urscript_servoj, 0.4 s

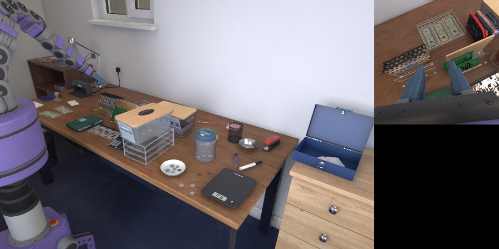R joints -7 13 -23 26 -64 1 -53, 649 133 280, 66 -17 -73, -26 -96 -1, 44. Torso joints 172. Base. Camera -310 -1198 746, 74 51 -45, 58 -82 1
servoj([-0.1235, 0.2304, -0.4051, 0.4605, -1.1208, 0.0204, -0.9241])
rq_move(136)
set_torso([0.172])
set_base([0.000, 0.000, 0.0000])

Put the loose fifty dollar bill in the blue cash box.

servoj([-0.1182, 0.2297, -0.4085, 0.4606, -1.1201, 0.0179, -0.9222])
set_base([-0.003, 0.029, 0.0000])
